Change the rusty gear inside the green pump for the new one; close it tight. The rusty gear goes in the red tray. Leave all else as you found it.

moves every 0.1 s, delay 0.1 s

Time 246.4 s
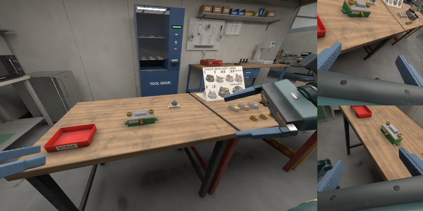C528 R550542313419547535518463591110e620582269 L427560297562539568578467447110e375577197

hold
R500498500 L500498500
R500492500e500492500 L500492500e500492500
R500484500e500484500 L500484500e500483500
R500477500e501477500 L500477500e499478501
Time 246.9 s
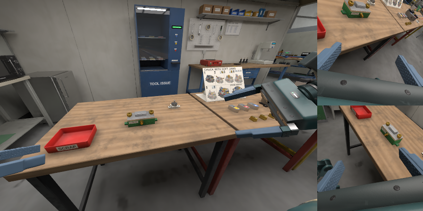C528 R551540312419547534517463591110e622581269 L428559296562539569579467448110e377577195

R500475500e502474501 L500475500e499477502
R500476500e501475501 L500476500e499477501
R500479500e500479500 L500479500e500479500
R500479500e500480500 L500480500e500480500
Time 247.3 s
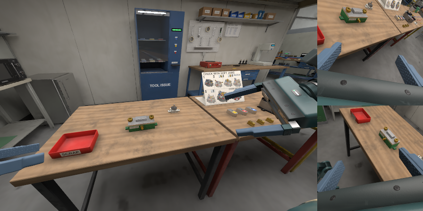C528 R547538313419547534516463591110e619579270 L424556295561539569579467448110e373575195

R500479500e500480500 L500480500e500480500
R500481500e499481500 L500480500e500480500
R500481500e499481500 L500480500e500480500
R500483500e499483499 L500483500e501482499
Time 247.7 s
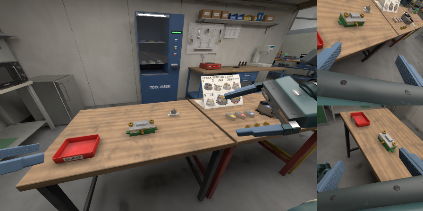C527 R552540316418547533516463591110e624581274 L429559298561539569579467449110e379577198

R500488500e497489498 L500489500e503486497
R500496500
hold
hold
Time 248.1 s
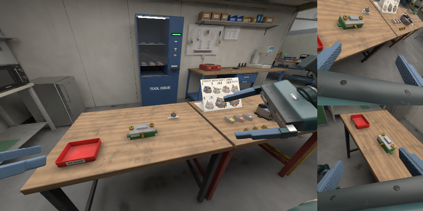C528 R547538309419547535517463591110e618578266 L424557293562539568579467448110e374573192

hold
hold
B502500500
B512498500
B527495501
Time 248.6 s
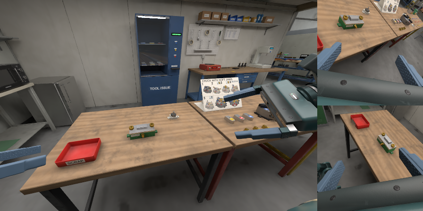C528 R547538309419547535517463591110e618578266 L424556293562539568579467448110e373573192

B542492502
B551490502
B555489502
B554489501
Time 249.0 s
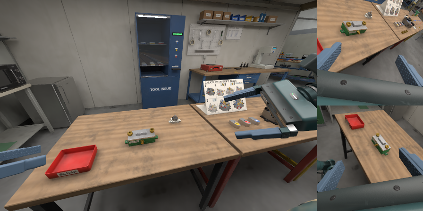C528 R551540316419547535518463591110e621580272 L428558301562539568578467447110e376575201

B547490501
B536493501
B521496501
hold
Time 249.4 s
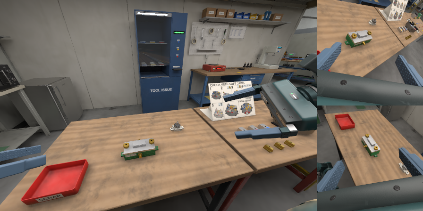C528 R549539314419547534517463591110e620579271 L426558298561539568579467448110e376574196

hold
hold
hold
hold
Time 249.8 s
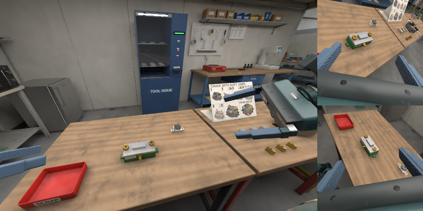C528 R550539313419547535518463591110e621579270 L427557297562539568578467447110e376574197

hold
hold
Re496504506
Re490508513
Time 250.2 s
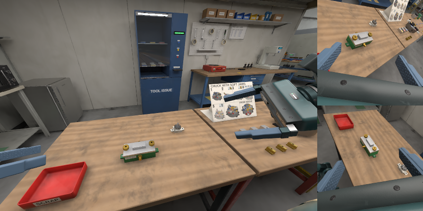C528 R551538311419547535517463591110e622578267 L428556295562539568579467447110e377573195

Re487510517
Re485510518
R500500500500500500460e484509519
R498502502497504499460e490505513
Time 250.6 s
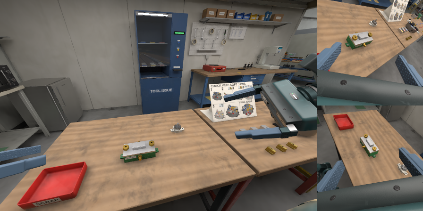C528 R551538311419547535517463591110e617582274 L428556295562539568579467447110e377573195

R494507506493511499460
R491511508490515499460
R488514510489516499460
R485516513490516499460
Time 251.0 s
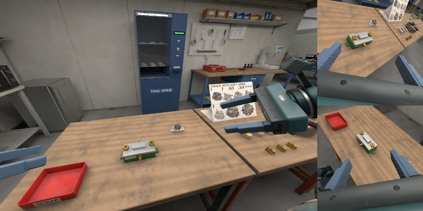C528 R548541314426552542532473591074e615582276 L428556295562539568579467447110e377573194

R483519514490516500468
R482520514489516500500
R481520515489516499500
R480520515490516499500e509470510
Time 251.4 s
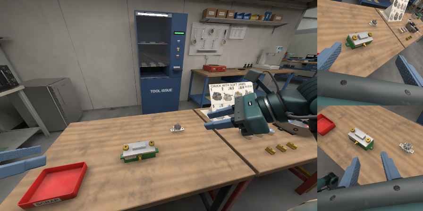C528 R540550320438561549553487584038e620575275 L428556295562539568579467448110e377573194

R481521515490516499500e499477519
R481521515489516500500e487490529
R481520515489516500500e476503536
R480520514490515499500
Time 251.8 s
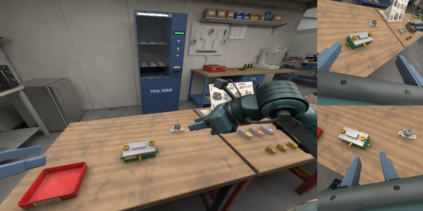C528 R532559326451570552572499570038e620565283 L428556295562539568579467448110e377573195

R480520514490516499500
R480520514490516499500
R481520513489516499500
R481521513489516499500e473497522
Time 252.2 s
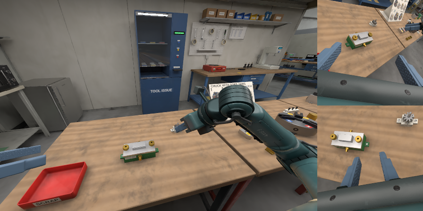C528 R523568333464578551586507550038e605569298 L428556295562539568579467448110e377573195

R480521513489516499500e479488520
R480520513490516500500e480485518
R481520513490516500500e478490516
R481520513489516499500e477493515
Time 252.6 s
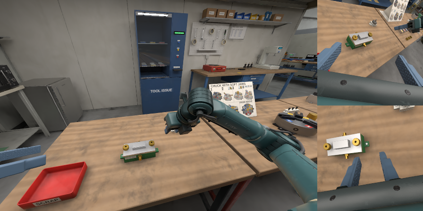C527 R513579339476586544596512527038e593568308 L427558295561539569579467448110e376575194

R480520512489515499500e475493514
R480520512490515499500e475492513
R480520512490516500500e476493511
R480520512490516500500e474498509
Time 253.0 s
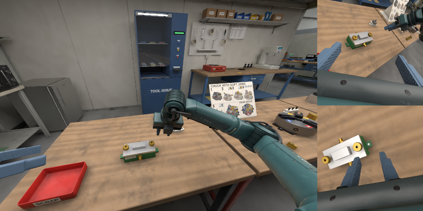C527 R504588344487593534599513502038e582564315 L427558295561539569579467448110e376575194

R480519512489516500500
R481518511489516499500e471499507
R483517509490515499500e475495506
R486513508490515499500e476495505
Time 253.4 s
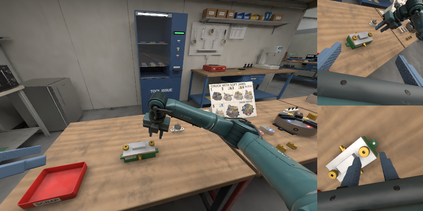C528 R498594349496598520596510475038e571562317 L428556295562539568579467448110e377573194

R488511506490516500500
R491509504490516500500
R493507502490516499500e484495502
R496504502492512499500e491490502
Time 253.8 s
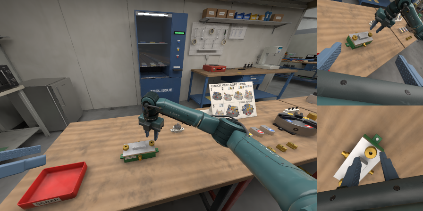C527 R491601351499600505588503453038e560563320 L427558295561539569579467448110e376575194

R498501501
hold
hold
R500502500500501500500
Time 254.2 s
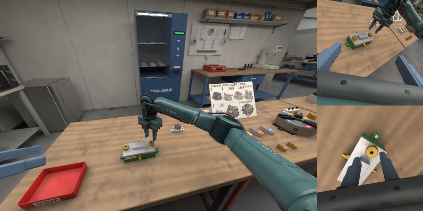C528 R492600351500600500584500445038e558558319 L428556295562539568579467447110e377573195

R501508499500507500500
R502514499500514501500
R502516499500517501500
R501514499500517500500
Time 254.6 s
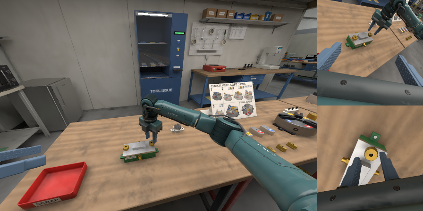C528 R493604351500600500575500434038e559560319 L428556295562539568579467447110e377573195

R500511499500517500500
R500509500500517500500
R500508500500517500500
R500507500500516500500
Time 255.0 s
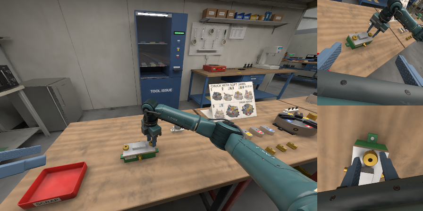C528 R493609351500600500556500417038e560564318 L428556295562539568579467447110e377573195

R500504500500510500500
hold
hold
R500500500500500500462
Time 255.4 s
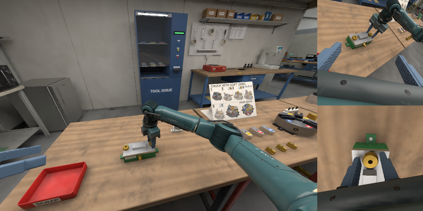C528 R493610351500600500545500411038e559565318 L428556295562539568579467447110e377573194

hold
hold
hold
R500500500500496500500
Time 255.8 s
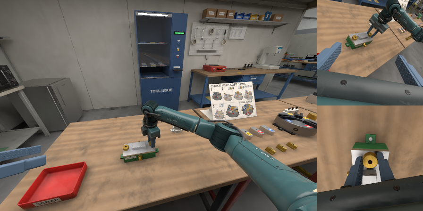C528 R493610350500600500545500411028e559565318 L428556295562539568579467447110e377573195

R500500500500477500500
R500500500500457500500
R500500500500448500500
R500500500500447500500
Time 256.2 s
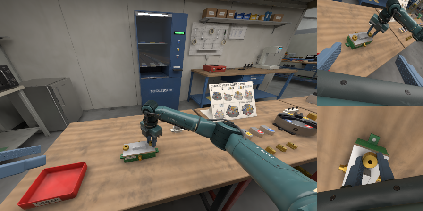C528 R493610350500600500578500438028e560564318 L428556295562539568579467447110e377573195

R500500500501447500500
R500500500501446499500
R500500500500446499500
R500500500500446499500
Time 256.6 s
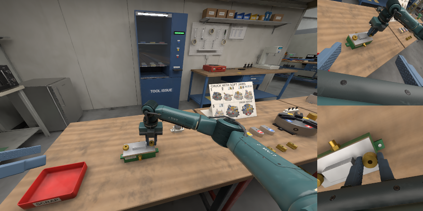C528 R493610350500600500599500513028e561561319 L428556295562539568579467447110e377573194

R500500500500446499500
R500501500500446499500
R500501500501446499500
R500501500501446499500
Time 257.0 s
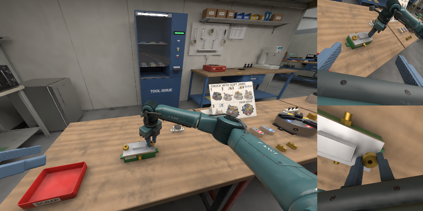C528 R493610350500600499560501580028e561559319 L428556295562539568579467447110e377573195

R500501500500446499500
R500501500500446499500
R500501500501446499500
R500501500501446500500
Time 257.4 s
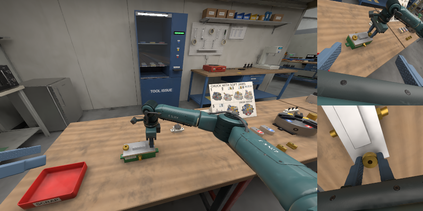C528 R493610351500600500484500599028e561556319 L428556295562539568579467447110e377573195

R500501500500446500500
R500501500500446500500
R500501500500446500500
R500501500500446499500
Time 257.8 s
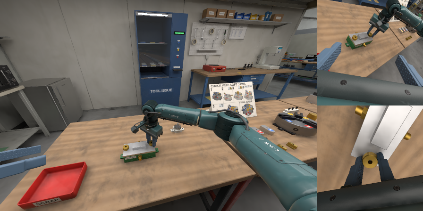C528 R493610351500600500417500556028e561555320 L428556295562539568579467447110e377573195

R500501500501446499500
R500501500501446499500
R500501500500446499500
R500501500500446499500
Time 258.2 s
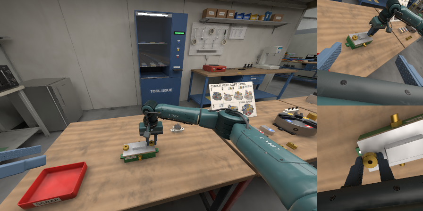C528 R493610351500600500402500479028e561553320 L428556295562539568579467447110e377573195

R500501500500446499500
R500501500500450499500
R500501500500469499500
R500501500500488499500
